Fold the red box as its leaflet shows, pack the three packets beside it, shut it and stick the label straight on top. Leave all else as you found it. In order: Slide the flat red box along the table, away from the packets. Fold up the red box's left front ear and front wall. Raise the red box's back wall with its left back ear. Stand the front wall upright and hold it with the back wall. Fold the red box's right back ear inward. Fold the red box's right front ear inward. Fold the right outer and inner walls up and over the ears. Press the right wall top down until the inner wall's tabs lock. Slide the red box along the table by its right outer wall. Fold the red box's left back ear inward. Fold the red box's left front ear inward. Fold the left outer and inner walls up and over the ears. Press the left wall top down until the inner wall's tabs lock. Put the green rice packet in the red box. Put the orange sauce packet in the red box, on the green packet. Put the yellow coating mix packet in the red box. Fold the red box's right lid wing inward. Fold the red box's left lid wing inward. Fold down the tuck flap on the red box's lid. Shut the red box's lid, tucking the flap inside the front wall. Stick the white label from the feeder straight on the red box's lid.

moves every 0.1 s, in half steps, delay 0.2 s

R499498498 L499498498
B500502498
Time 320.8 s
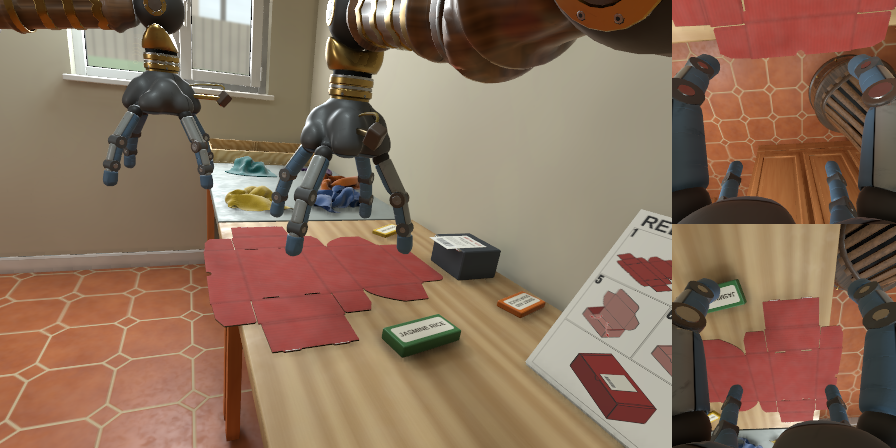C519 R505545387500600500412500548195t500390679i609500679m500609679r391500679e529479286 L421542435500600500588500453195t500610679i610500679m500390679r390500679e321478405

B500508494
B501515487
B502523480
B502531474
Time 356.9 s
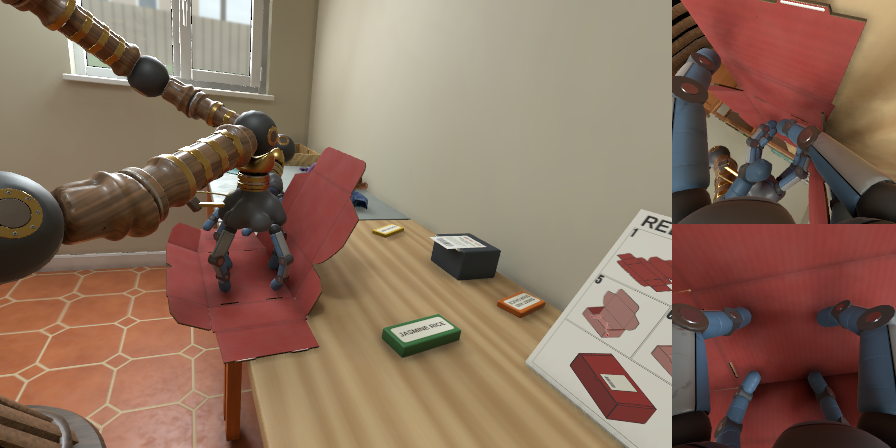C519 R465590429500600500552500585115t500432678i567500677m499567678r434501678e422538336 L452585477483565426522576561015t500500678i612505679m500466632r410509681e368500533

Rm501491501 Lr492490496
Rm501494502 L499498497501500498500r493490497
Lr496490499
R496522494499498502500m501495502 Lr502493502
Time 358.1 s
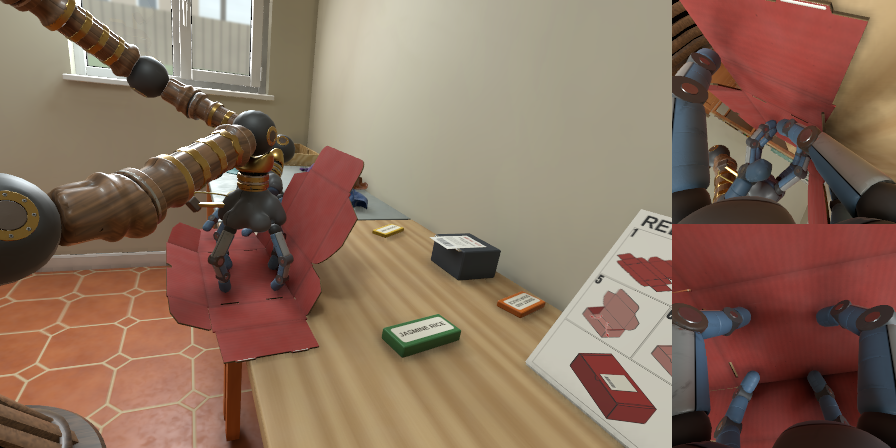C519 R465590429501600501552498585114t500432678i567500678m499566679r434500678e421538335 L452585477483564425522576561015t500500678i612505679m500466632r411508681e367500533

Lr494489497
R496522494499498502500 L499498497r492490496
R496520494507498498500 Lr491490497
R496516494513498494500 Lr492490498
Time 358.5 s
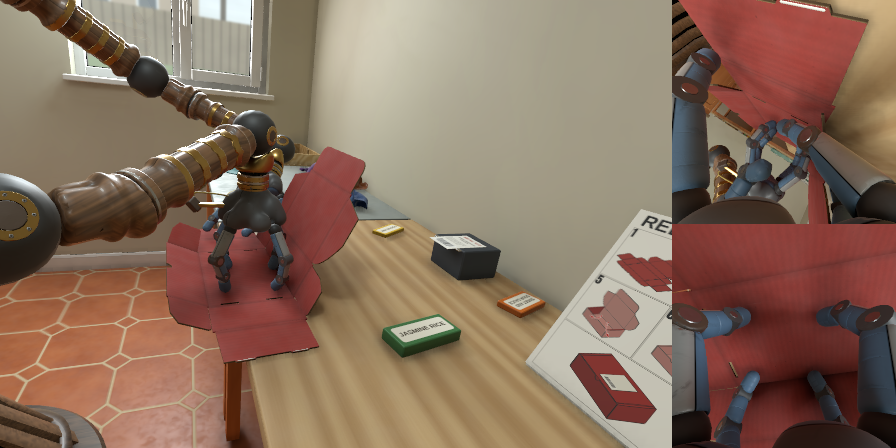C519 R465590429501600501552498585114t500432678i567500678m499566679r434500678e421538335 L452585477483564425522576561015t500500678i612505679m500466632r406501678e367500533

R497516497511498493500 L495498496501498498500r499493501
L493498495501496498500r505500504
L491500495500496500500r506508504
R499518497509500499500 L491500495500496500500r508510504
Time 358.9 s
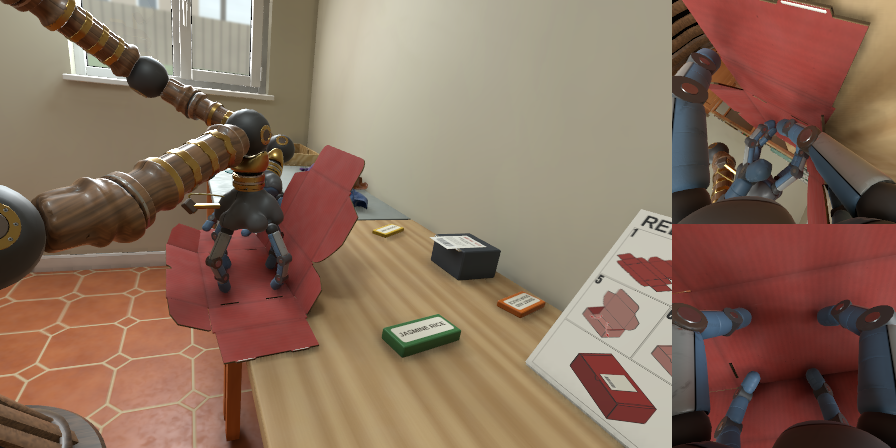C519 R465589429504600504551494586108t500433677i568500678m500561680r433501678e418540334 L451585477485564425521576561015t500500678i612505679m500466632r397493676e365500534

Rm500499501 L491500495501496498500r514511503e487498506
Rm500498501 L491500495501496498500r514510502
L491500495501494498500r511505501
Rm500498501 L489500494r506496500
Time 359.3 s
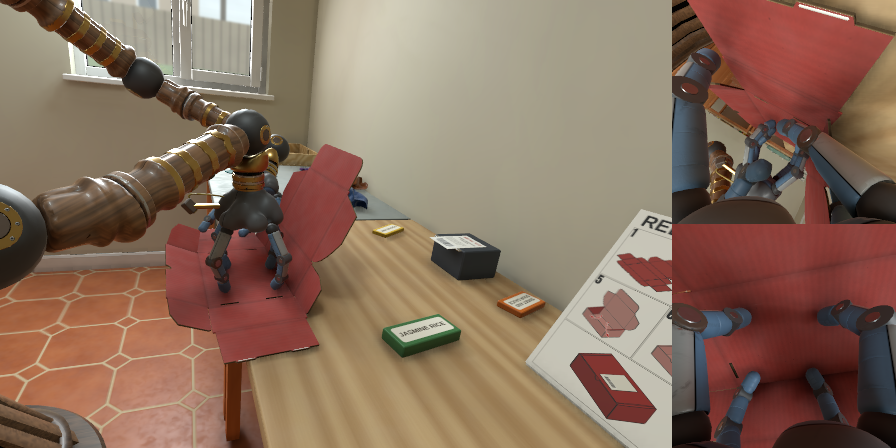C519 R465589429504600504551495586108t500433677i568500678m500561681r434501678e418540333 L450585476488564425519576562015t500500678i612505679m500466632r407507680e362500536

Rm500497501 L492498497500498500500r501489499
Rm500496501 Lr497489497
Lr494489497
Lr493490497
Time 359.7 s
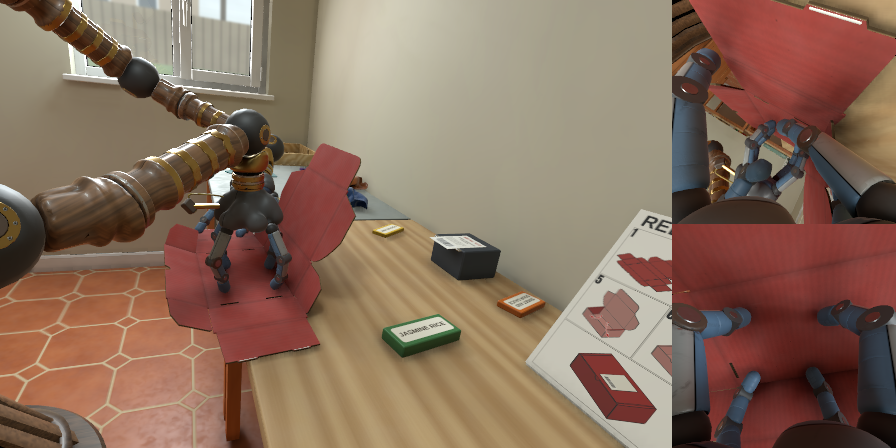C519 R465589429504600505551494586108t500432677i568500678m501559682r434501678e418540333 L448585476490565424517576563015t500500678i612505679m500466632r407505679e359501537

L499498496r495490499
R501522498502500501500 Lr499490501
R501524498499500504500 L499498496501500498500r505491503
L491502490500490494500r505495504
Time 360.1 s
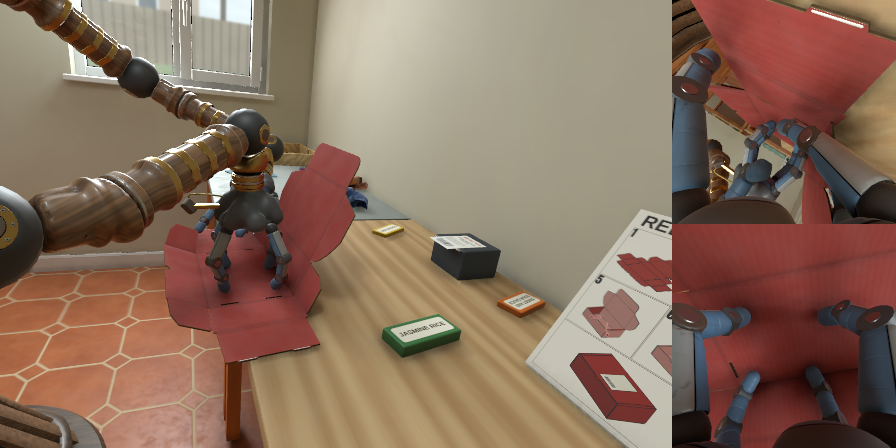C519 R465589429503600504551495586108t500432677i568500678m501559682r433500679e419539334 L448585475490564424516576563015t500500678i612505679m500466632r399497676e359501537

L481504483499480491500r508499504
R497522497503500499500 L478504477499478491500r512504503e430524511
L485506478497478490500r515509503e437522505
L491510478499476491500r515511503
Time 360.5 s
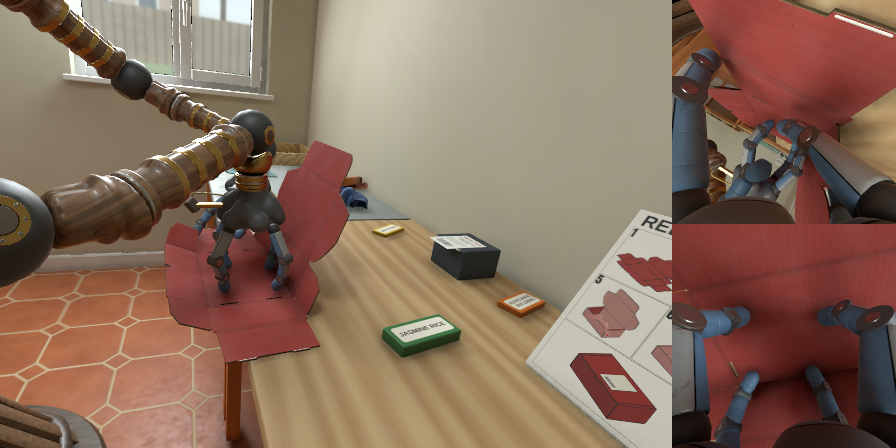C519 R465589429502600503552496586108t500431678i568500678m501559681r432500679e420539334 L447586473500564423512576564015t500500678i612505679m500466632r398495679e348504539

L494512475501476492500r514510502
R498522495 L495512473503476492500r511505501
L495510477505478493500r507496501
L497506484504486495500r504489500
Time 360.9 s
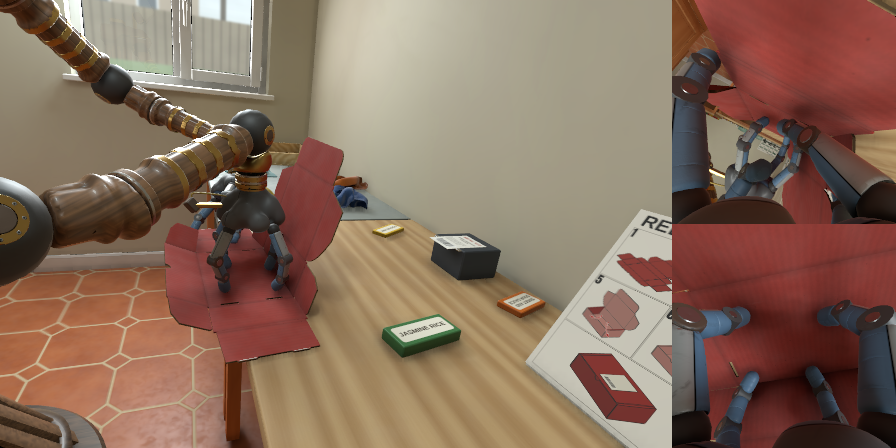C519 R465589429502600503552496586108t500431678i568500678m501559682r432500679e420539334 L446588468521564426504575566015t500500678i612505679m500466632r406509680e335509539

Lr502489499
L498500495r500489498
Lr500490498
Lr501490499
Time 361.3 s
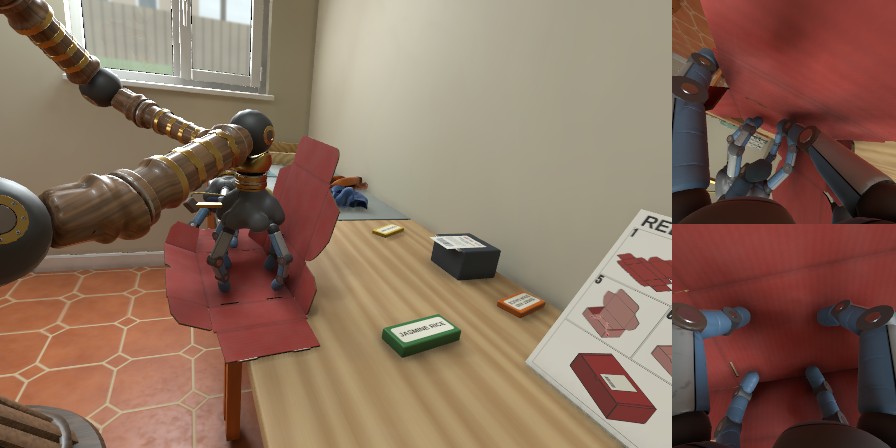C519 R465589429502600503552496586108t500431678i568500678m501559682r432500679e420539334 L446589467527564428501574567015t500500678i612505679m500466632r405503678e331510539

Lr504490501
L498498493501498498500r507491502
L499498485501488498500r507492503e486500504
L499496474500478500500r507496503
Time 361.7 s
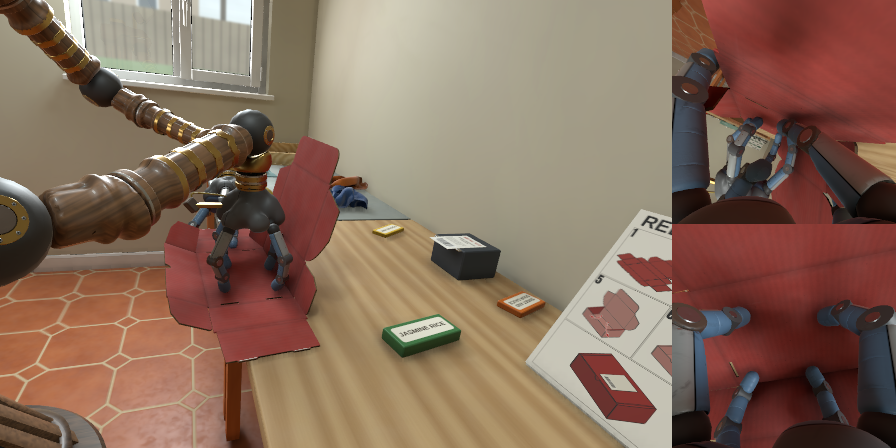C519 R465589429502600503552496586108t500431678i568500678m501559682r432500679e420539334 L446589467527564428501574567015t500500678i612505679m500466632r402498677e331510539

L500492470497476501500r507500503
L501490473495480502500r509504503
L504484482489488507500r510507503
L508478490480494510500r510507501
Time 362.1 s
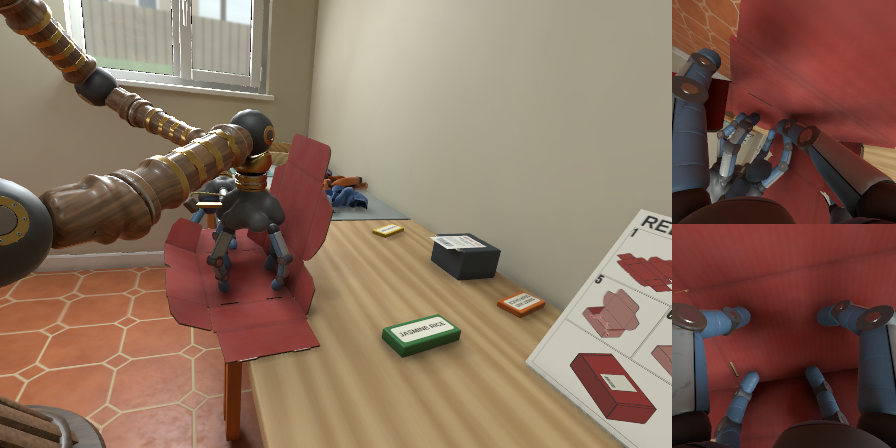C519 R465589429502600503551496586108t500431678i568500678m502559682r432500679e420539334 L447588462538563433487576564015t500500678i612507678m500466632r404498680e326510539

L512472496471498509500i496499502r507505500
L515468499471498505500i494500503r501501498
L511476500480496502500i492500503r496494497e502518484
Li491499504r493489497
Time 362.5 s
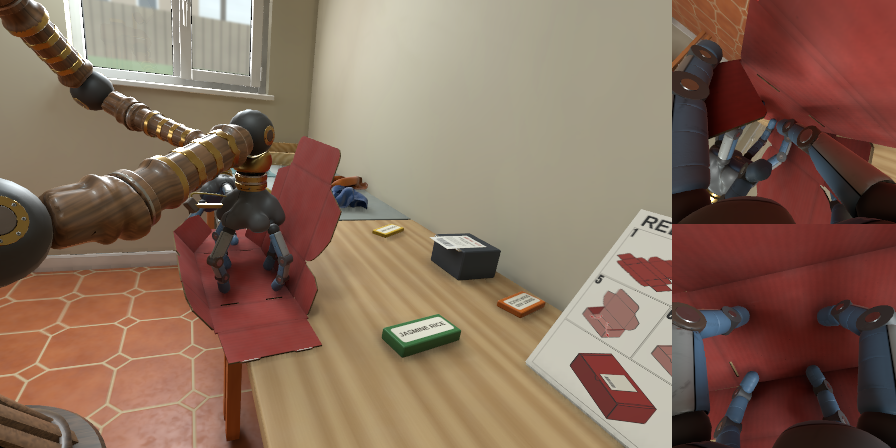C519 R465590429502600503551496586108t500430678i568500678m503557681r432500679e420539334 L449583462536553423483585550015t500500678i615517676m500466632r410507680e325516535

L503492497497498503500i491499504r492490497
hold
hold
hold
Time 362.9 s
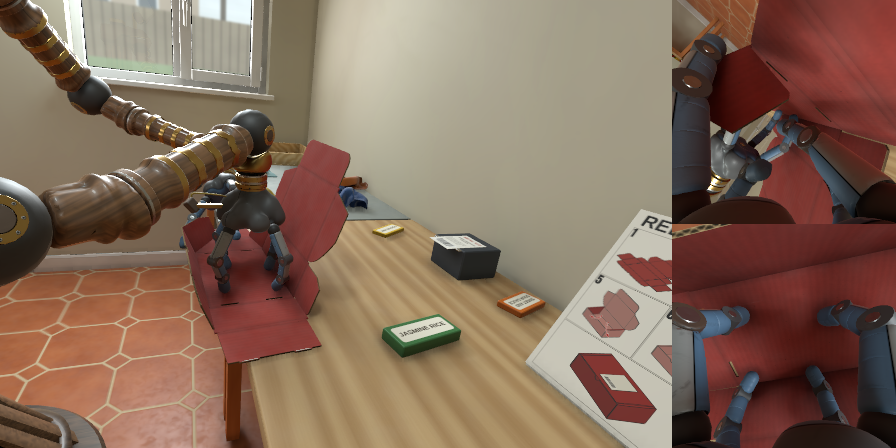C519 R465590429502600503551496586108t500430678i568500678m502558681r432500679e420539334 L449582462536550421482586547015t500500678i613522676m500466632r401500676e326516534

hold
Lt500510504i504489499r512501503
L503496499t500512504i505489498r513502503
Lt500512504r511502503
Lt500512504i497495502r506500501
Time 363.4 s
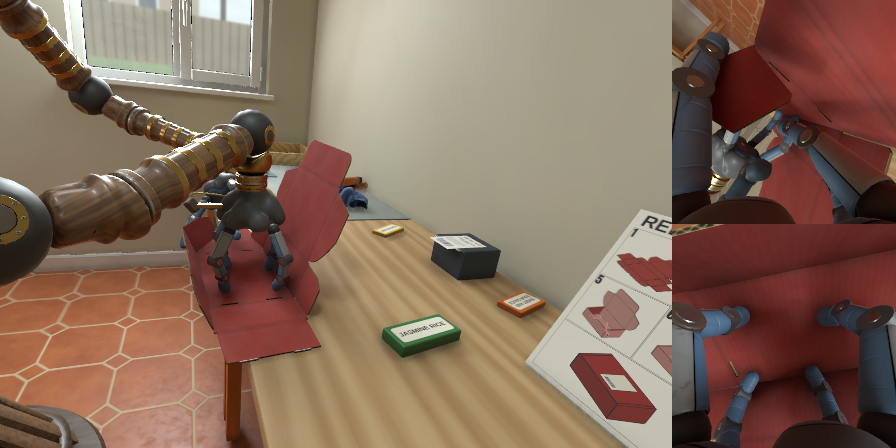C519 R465590429502600503551496586108t500430678i568500678m502558681r432500679e420539334 L449582462536550421482587547019t500505680i615521675m500466632r402500677e326516534

Lt500512503i493497503r504499501
L499496497499498502500t500512503i493496503r503498501
Lt500512503i494496502
Lt500512502r503498500
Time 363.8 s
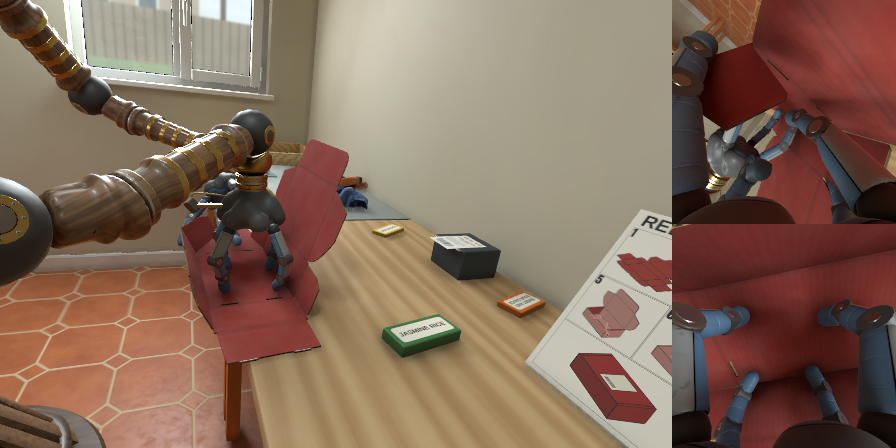C519 R465590429502600503551496586108t500430678i568500678m502558681r432500679e420539334 L450581462536550421482587547035t500520685i619518673m500466632r404500678e326516534

Lt500512502i496497502r503497500
hold
L501498498
hold
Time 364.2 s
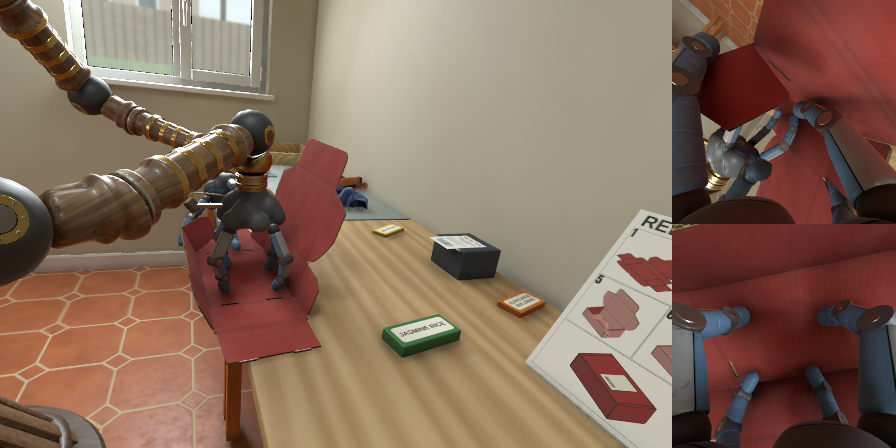C519 R465590429502600503551496586108t500430678i568500678m502558681r432500679e420539334 L449581462537550421482587546050t500536688i618518673m500466632r404500677e325516534

L501498496
L501498490500492500500
L503498486500486500500
L505496487
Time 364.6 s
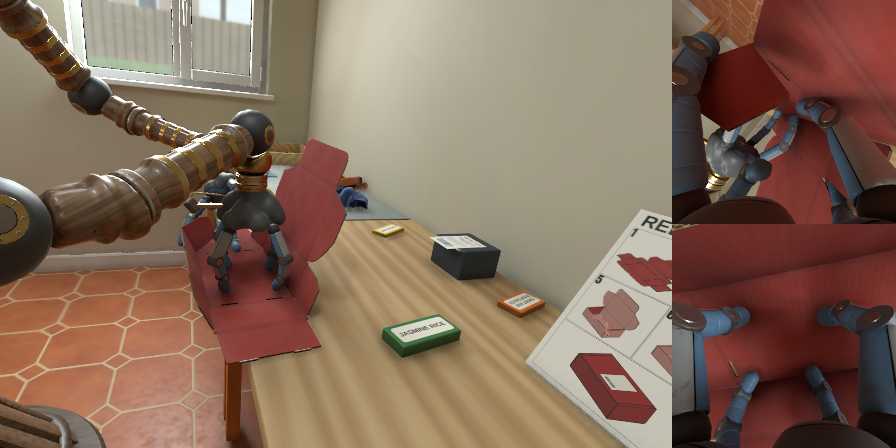C519 R465590429502600503551496586108t500430678i568500678m502558681r432500679e420539334 L450581461539550423480587546051t500536688i619519672m500466632r404499677e325517534

L503496491500494500500
hold
hold
Li488491506r515501502
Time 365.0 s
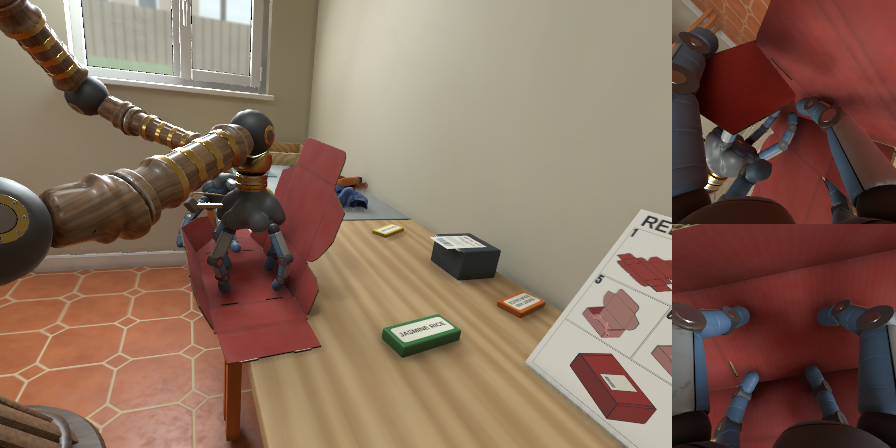C519 R465590429502600503551496586108t500430678i568500678m502558681r432500679e420539334 L450581461540550423480587546052t500537688i620520671m500466632r404500677e324517534

hold
hold
Li490493505r510499501
Li490493505
Li490494505
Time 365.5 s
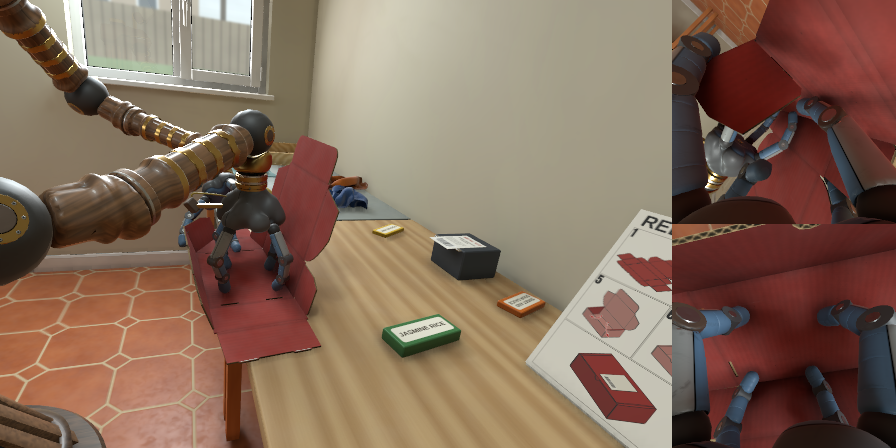C519 R465590429502600503551496586108t500430678i568500678m502558681r432500679e420539334 L450581461541550423480587546052t500537688i617518673m500466632r410500678e323517534

hold
hold
hold
Li487490506
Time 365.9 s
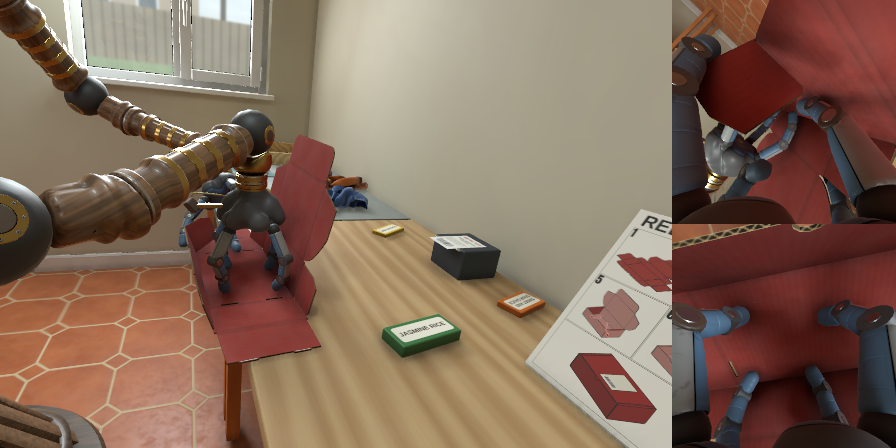C519 R465590429502600503551496586108t500430678i568500678m502558681r432500679e420539334 L450581461541550423480587546052t500537688i616517673m500466632r411500678e323517534

Li486490506
hold
Li490494504r509499501
Li491496504r510498501
hold
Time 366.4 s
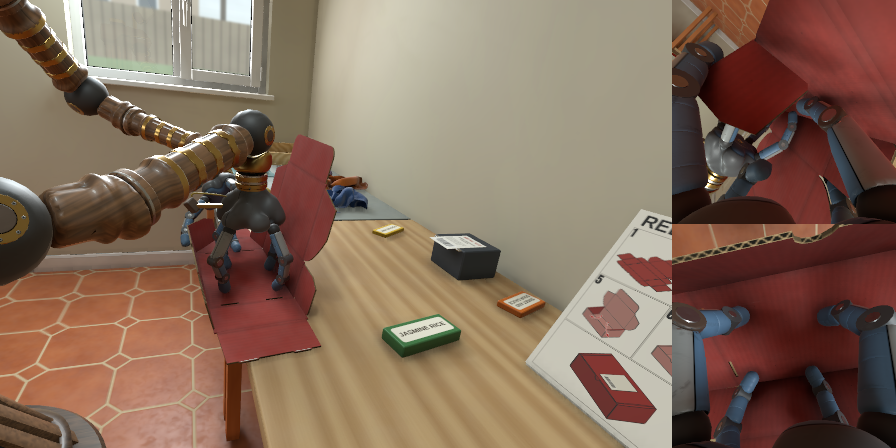C519 R465590429502600503551496586108t500430678i568500678m502558681r432500679e420539334 L450581461541550423480587546052t500537688i611513675m500466632r411500678e323517534

hold
hold
hold
Li488490504
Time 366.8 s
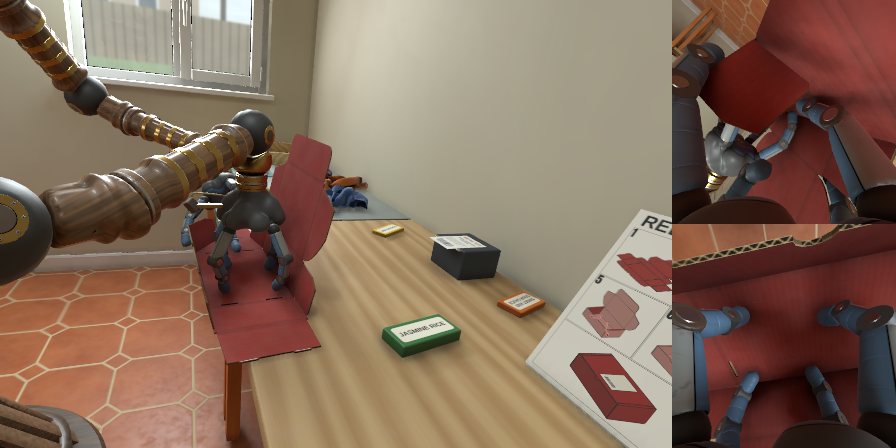C519 R465590429502600503551496586108t500430678i568500678m502558681r432500679e420539334 L450581461541550424480587546052t500537688i611513676m500466632r412499678e323517534

hold
hold
Li491495503r510498501
hold
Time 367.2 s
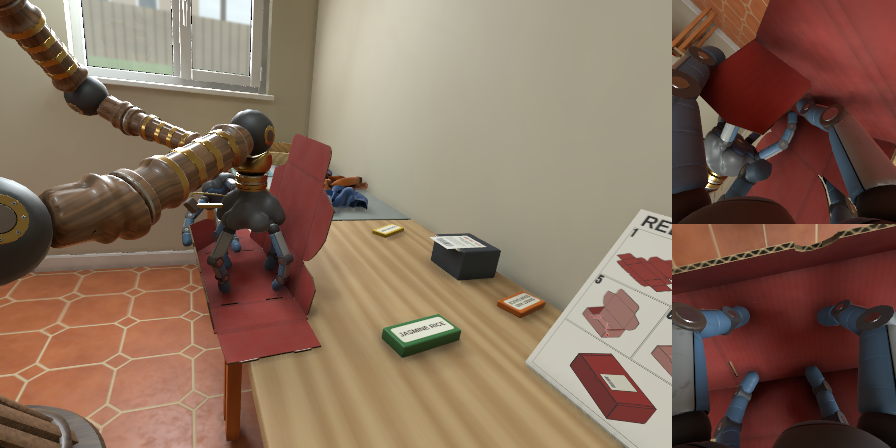C519 R465590429502600503551496586108t500430678i568500678m502558681r432500679e420539334 L450581461541550424480587546052t500537688i607509677m500466632r412499678e323517534

Li491496503
L500500494499498502500
hold
hold
L500506494
